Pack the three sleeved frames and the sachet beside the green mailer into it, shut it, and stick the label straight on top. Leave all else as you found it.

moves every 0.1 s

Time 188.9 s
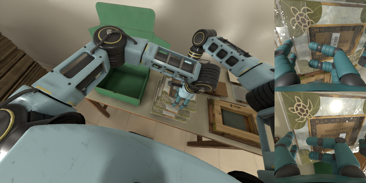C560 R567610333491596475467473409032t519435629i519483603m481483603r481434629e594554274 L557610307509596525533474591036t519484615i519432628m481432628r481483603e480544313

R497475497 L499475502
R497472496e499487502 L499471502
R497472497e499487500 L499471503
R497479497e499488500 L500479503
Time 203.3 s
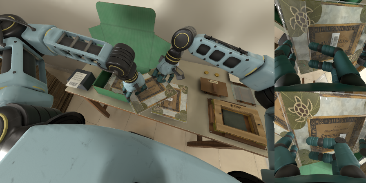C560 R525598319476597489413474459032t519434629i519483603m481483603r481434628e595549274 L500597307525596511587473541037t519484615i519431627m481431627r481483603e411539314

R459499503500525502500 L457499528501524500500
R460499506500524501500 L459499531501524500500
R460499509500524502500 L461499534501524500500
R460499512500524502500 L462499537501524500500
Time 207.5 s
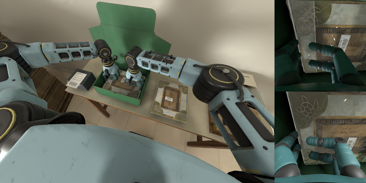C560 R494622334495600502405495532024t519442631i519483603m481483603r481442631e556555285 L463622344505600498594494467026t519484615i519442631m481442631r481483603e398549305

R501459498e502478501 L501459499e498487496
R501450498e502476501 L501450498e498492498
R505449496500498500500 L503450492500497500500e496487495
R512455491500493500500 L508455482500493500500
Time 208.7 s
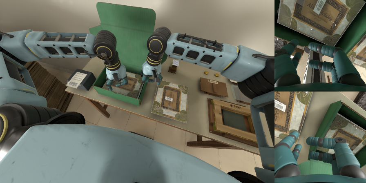C560 R516600323492600499402492483024t519442631i519483603m481483603r481442631e582544281 L481600317508600502598492517026t519484615i519442631m481442631r481483603e400542306

R535503495499477501500 L539503466500477499500e534491526
R534504497500478501500 L540504468500478498500e540489525
R534504498500478501500 L541504470500478498500
R533505500500478501500 L542505472500478498500
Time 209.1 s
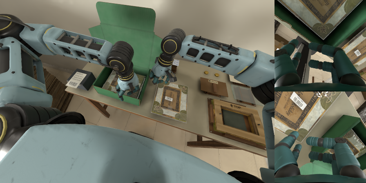C560 R526601322491600497409490461024t519442631i519483603m481483603r481442631e591545276 L492601307508600504592491539026t519484615i519442631m481442631r481483603e413538315

R532504501499477500500 L544505474500477498500
R532506503499477500500 L546506476500477498500
R531507504499477500500 L547507478500477498500
R531508504499478501500 L548507479500477498500
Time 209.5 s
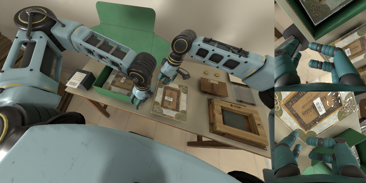C560 R538603323492599493425489435024t519442631i519483603m481483603r481442631e596547273 L509603298508599507575489565026t519484615i519442631m481442631r481483603e433536321

R530508505499478501500e509502494 L550508481501477499500
R530509506499478501500 L551509484501478499500
R529510507499477500500 L553510486501478499500
R528511508500477500500 L553511488501477498500
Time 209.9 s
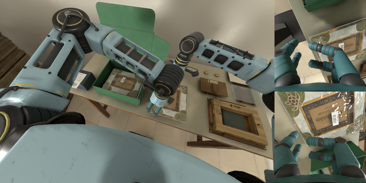C560 R548607325492599489445487417024t519442631i519483603m481483603r481442631e599549271 L527607293505599510555488583026t519484615i519442631m481442631r481483603e455537322

R527510507500478500500 L552511490501478498500
R525510506500480500500 L550510491502479498500
R519507504499484500500 L539508493501484498500
R510504502 L523504496501490498500
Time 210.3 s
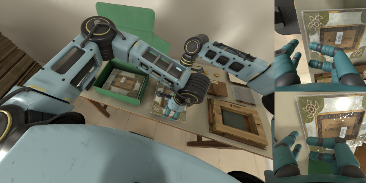C560 R556610327494599487466486407024t519442631i519483603m481483603r481442631e600551270 L543610290504599513535487593026t519484615i519442631m481442631r481483603e472540317

R503501501
R499500500501499499500
hold
hold
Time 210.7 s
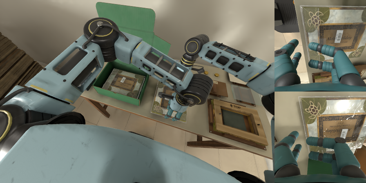C560 R557611328495599487467486406024t519442631i519483603m481483603r481442631e600551270 L544610290505599513532486594026t519484615i519442631m481442631r481483603e475541316

R499499499500500500500
hold
hold
L498500500
hold
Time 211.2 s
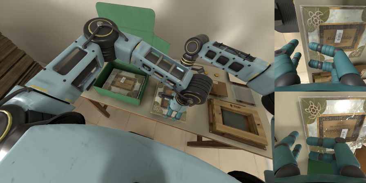C560 R557611328495599487467486407024t519442631i519483603m481483603r481442631e600551270 L544610290505599513532486594026t519484615i519442631m481442631r481483603e474541316

hold
L499500500
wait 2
R499510499499499500500 L501510500502499500500
R498520499497498501500 L502521501503498499500
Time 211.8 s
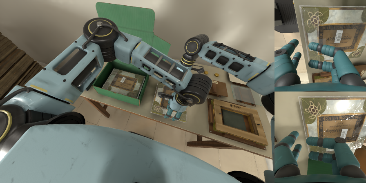C560 R557611328495599487468486406024t519442631i519483603m481483603r481442631e600551270 L544611290505599513532486594026t519484615i519442631m481442631r481483603e475541316

R498527499497497501500 L502527501503498499500
R499525499497498501500 L501525502503498499500
R498519497498499501500 L500519502503499499500
R498512495497500501500 L500512503503500499500
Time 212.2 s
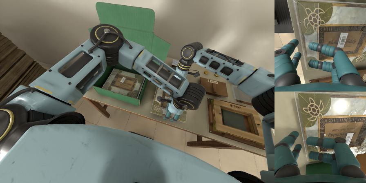C560 R557619327494598483470482406024t519442631i519483603m481483603r481442631e598556271 L545619291505598517530483594026t519484615i519442631m481442631r481483603e477545315

R497504491496500501500e499501500 L501505506504500498500
R496500488495500501500e499499501 L503500510506500498500
R495497486494500501500 L503498512507500498500
R495496487494500502500 L503496512506500498500
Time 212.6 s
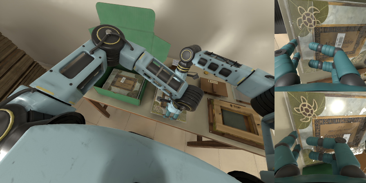C560 R556621324493597477470476407026t519441631i519483603m481483603r481440631e598556271 L546621294507597523530476592028t519484615i519440630m481440630r481483603e478544315

R496494490 L502494509
R497491493 L501490506
R497480495 L500480504
R497469496 L499469503
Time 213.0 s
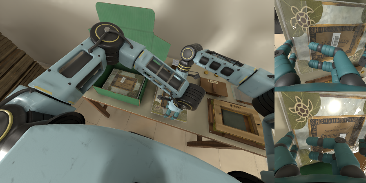C560 R555618322491596475471473408032t519435629i519483603m481483603r481434629e598555271 L546618295508597525530474592036t519484615i519432628m481432628r481483603e477543315

R497462497 L499461503
R498459496 L500458502
R498459497e500482501 L500458502
R498460497e499481501 L500460502e497487499
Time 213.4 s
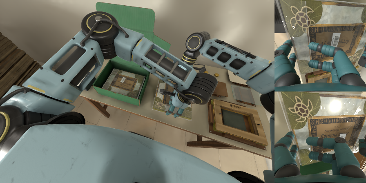C560 R555605322491596475471473408032t519435629i519483603m481483603r481434629e599550270 L546605295508596525530474592036t519484615i519432628m481432628r481483603e475537315

R498472497 L500471503e496484498
Le498490498
R498495497
L500498502
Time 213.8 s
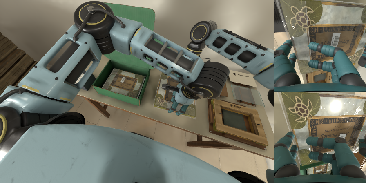C560 R555598322491596475471473408032t519435629i519483603m481483603r481434629e599546271 L547598296508596525530474592036t519484615i519432628m481432628r481483603e474532315

hold
R496499496499501500500 L497499502501501500500
R488499495499507500500 L484499503501507500500
R479499494499514500500 L469499504501513499500
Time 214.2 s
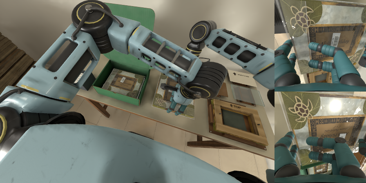C560 R554598322491596475467473410032t519435629i519483603m481483603r481434629e599546271 L544598296509596525534474590036t519484615i519432628m481432628r481483603e473532315

R471500493499519500500 L456499506501519499500
R467500492499522500500 L450499508501521499500
R466499492499522501500 L449499509501522500500
R466499492499523501500 L450499510501522500500
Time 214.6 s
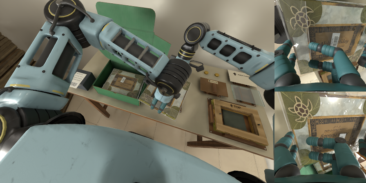C560 R545598321486596477448473419032t519434629i519483603m481483603r481434628e598547271 L530598297515596523552473581036t519484615i519432627m481432627r481483603e456532320

R466499493499523501500e495498503 L452499511501522500500
R465500493500523501500 L453499512501523500500
R465499494500523501500 L454499514501523500500
R465499495500522501500 L454499516500523500500
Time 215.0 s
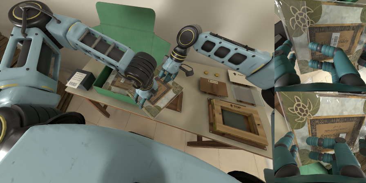C560 R533598320480596483426474438032t519434629i519483603m481483603r481434628e597546273 L512598302522596517574472561036t519484615i519432627m481432627r481483603e433533321

R465499496499522501500 L456499518500522500500
R465499497499523502500 L457499520500522500500
R465499499500523502500 L459499521501522500500
R465499500500523502500 L460499523501523500500
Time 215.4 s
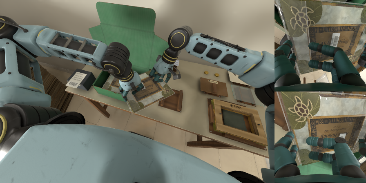C560 R522598320476596489412473460032t519434629i519483603m481483603r481434629e593546275 L497598309525596511588473540036t519484615i519432627m481432627r481483603e410538313

R465499502500523501500e483496509 L462499525501523500500e454509467
R465499504500523501500e481495510 L463499528501523500500e461510468
R465499506500523501500e479495511 L465499530501523500500e471508472
R465499508500523501500e476495511 L467499532501523500500
